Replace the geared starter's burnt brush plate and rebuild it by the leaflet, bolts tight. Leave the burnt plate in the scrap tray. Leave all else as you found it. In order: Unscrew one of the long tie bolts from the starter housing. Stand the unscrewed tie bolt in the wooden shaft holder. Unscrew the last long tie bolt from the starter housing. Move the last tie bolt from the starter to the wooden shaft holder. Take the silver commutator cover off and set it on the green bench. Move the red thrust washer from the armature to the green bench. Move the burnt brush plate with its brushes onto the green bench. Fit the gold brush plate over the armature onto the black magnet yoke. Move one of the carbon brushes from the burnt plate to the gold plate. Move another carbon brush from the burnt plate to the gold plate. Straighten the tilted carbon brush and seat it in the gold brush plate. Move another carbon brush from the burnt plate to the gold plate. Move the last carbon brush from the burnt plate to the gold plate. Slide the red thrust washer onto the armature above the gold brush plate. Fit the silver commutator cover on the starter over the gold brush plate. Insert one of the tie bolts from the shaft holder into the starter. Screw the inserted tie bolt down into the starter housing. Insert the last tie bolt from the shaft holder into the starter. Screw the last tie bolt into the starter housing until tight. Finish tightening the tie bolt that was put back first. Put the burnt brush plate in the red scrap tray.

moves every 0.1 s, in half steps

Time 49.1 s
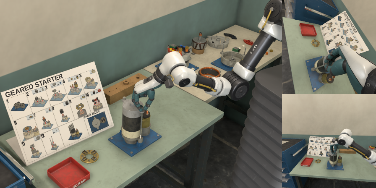C534 R510725561500600500400500493001t515539623i524555625m506555624r490540559l479540553e602710587

R501496502498386501500
R501496502500386500500
R501496502499388498500t500514495r499501499l500501499
R500498500499390498500
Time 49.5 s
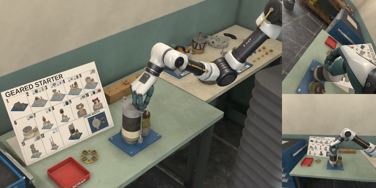C534 R510725561500600501435500424001t515538624i524555625m506555624r490541558l479541552e593705607

R500498500499386498500
R500496500500388500500r500501499
R500496500500394500500
R500496500500410500500
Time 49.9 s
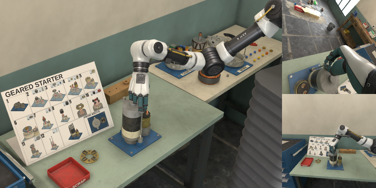C534 R510725561500600500506500400001t515538624i524554625m506554624r490542557l478541551e579695606

R500496500499428498500
R502496499500460500500
R503496501500484500500
R503496501
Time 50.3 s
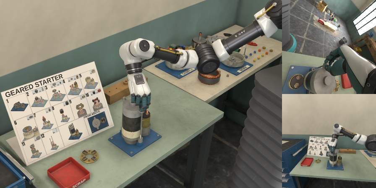C534 R509724561500600499539499408001t515538624i524554625m506554624r490542556l478541551e573689599

hold
hold
R502496499501504502500t500507498i499496499m500498499
R502496499501506502500t500501500i500499500m500499500
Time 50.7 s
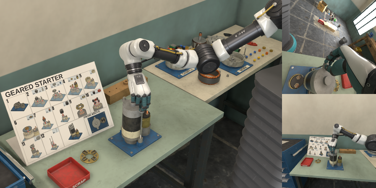C534 R509724561500600500537500407002t515538624i524555626m506555625r490542556l478541551e573689599

R503496498500512500500t500498500i500502500m500502500
R503498498500520500500t500496500i500504500m500504500
R503498498500532500500t500496500i500505500m500505500
R504496499500542500500
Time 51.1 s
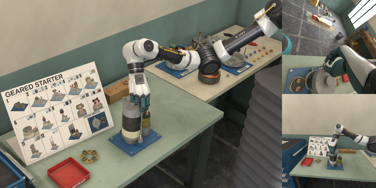C534 R509725561500600500521500402011t515534624i525559626m506559625r490542556l478541551e575691602

R504496502502568499500t500499500i500503500r500500501l500500501
R504498502500592500500t500499500i499502500m500502500r500499504
R506498498500606500500l500498505
R506496498500608500500r500499507l500499503
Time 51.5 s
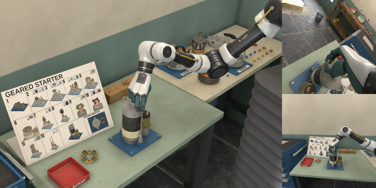C534 R510725561500600500459501409014t515533624i524561626m506561625r490541560l478540554e586700610

R505496497500608500500l501497504
R502498496500608500500r500499504l501498503
R502498496500608500500r500500502l501499503
R503498498500608500500r500500502
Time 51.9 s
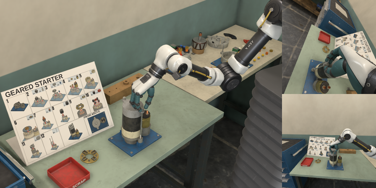C534 R510724561500600499407500462014t515532624i524562626m506561625r490540565l479538558e598709599

R503498498502610499500
R503498498503610498500l500501501
R502498496503608498500
R502498496503610501500
